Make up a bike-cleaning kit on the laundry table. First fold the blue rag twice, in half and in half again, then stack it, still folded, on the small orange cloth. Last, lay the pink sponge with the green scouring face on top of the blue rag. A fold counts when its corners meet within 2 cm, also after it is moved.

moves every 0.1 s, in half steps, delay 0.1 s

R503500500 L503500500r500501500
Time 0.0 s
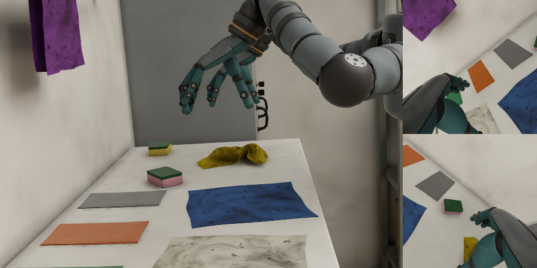C511 R519550605500600500401500511096t515488623i521606624m504606625r487607622l472604602e587534643 L506538509500600500599500489096t515512623i521394624m504394625r487393622l472396602e555524453

R502514476500498500500t500506501i500494501m500494500r500494500l500496502 L512518504500498500500t500494501i500506501m500506500r500506500l500504502
R501536439499496502500t500511501i500489501m500488500r500488500l500491504 L528550513502496501500t500489501i500511501m500512500r500512500l500509504
R499552419497494500500t500511501i500488501m500488500r500488500 L537568515503494500500t500489501i500512501m500512500r500512500
R500554420497492500500t500512500i500488500m500488500r500488500 L536572513503492500500t500487500i500512500m500512500r500512500
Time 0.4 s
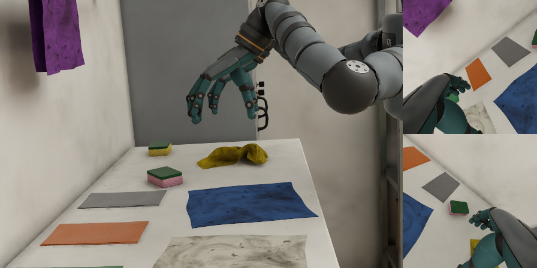C511 R519557595500600499400500509083t515498624i521595626m504596625r488596622l472597606e583538639 L511547511500600501600500491083t515502624i521405626m504404625r487404622l472403606e557529452

R501552429499492502500t500512500i500489500m500488500r500488500l501495503 L531572512503492500500t500488500i500511500m500512500r500512500l501505503
R501552442499494502500t500512500i500489500m500488500r500488500l501491503 L528570513503494500500t500488500i500511500m500512500r500512500l501510503
R501552452497494500500t500512500i500489500m500488500r500488500l501487503 L526570513502494501500t500488500i500511500m500512500r500512500l501513503
R501552457497492500500t500507500i500497500m500499500r500495500 L522570510502494501500t500493500i500502500m500501500r500505500l500509501
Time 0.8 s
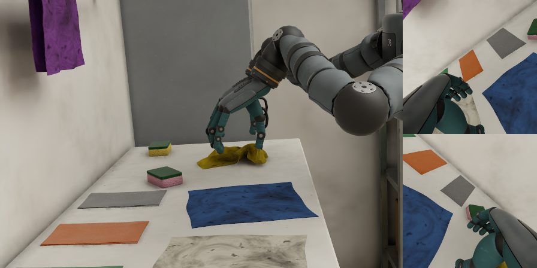C511 R518567582500600498400500504059t515510624i521583626m504584625r488584622l473590609e580544634 L516561513500600503600500496058t515490624i521417626m504416625r488416622l473411609e559535450

R500552462496492502500t501521497i500490499m500496499r500496500l500493500 L519570508503494500500t501479497i500510499m500504499r500504500l500507500
R501552467496494502500t500501500i500498500m500497500l500498500 L516568505503494500500t500499500i500502500m500503500l500503500
R501550473497494500500t500508499i500493499m500495499l500498500 L513568506502492501500t500492499i500507499m500505499l500502500
R502550478499494502500t499492501i500502500m500498500 L512568504502492501500t499508501i500498500m500502500e514526501
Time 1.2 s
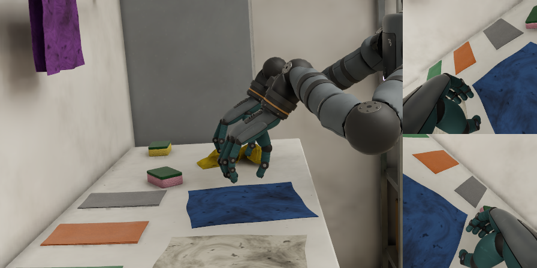C511 R518580573500600495400500498041t515521624i521576625m504578625r488578622l473581609e580552629 L520579515499600504600501502040t515479624i521424625m504422625r488422622l473420609e564544450

R502538488499496502500 L507550503502496501500
L504520501
R503502500
hold
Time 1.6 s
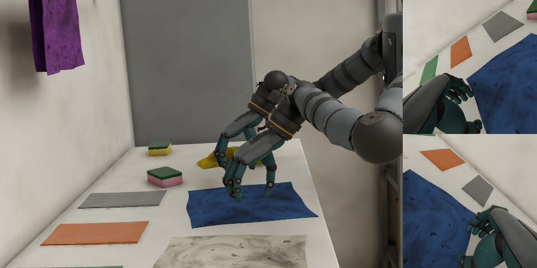C511 R518585572499600495400499496046t514516624i521577625m504577625r488578622l473580609e582554629 L521585516499600505600501504045t515483624i521423625m504423625r488422622l473420609e566547450

hold
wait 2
R504496501 L503498500
hold
R502498501
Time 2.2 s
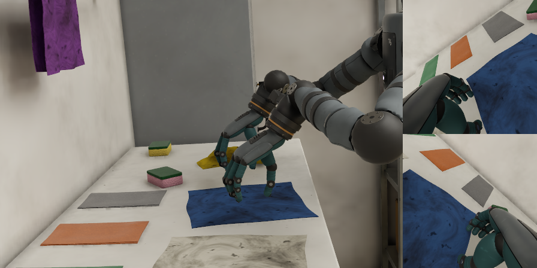C511 R518585572499600495400499496046t514516624i521577625m504577625r488578622l473580609e582554629 L521585516499600505600501504045t515483624i521423625m504423625r488422622l473420609e566547450

hold
hold
R506526499500498500500 L507526511500498500500
R508550499 L509550520
R507550501 L507548516
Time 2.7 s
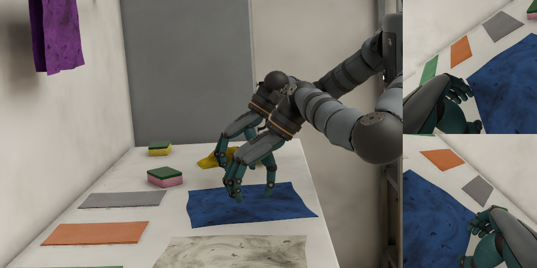C511 R518589571499600495400499495046t514516624i521577625m504577625r488578622l473580609e584556629 L521589517499600505600501505045t515483624i521423625m504423625r488422622l473420609e566550452

R504534501 L503534505
R503518500 L504518501
L503504500
hold
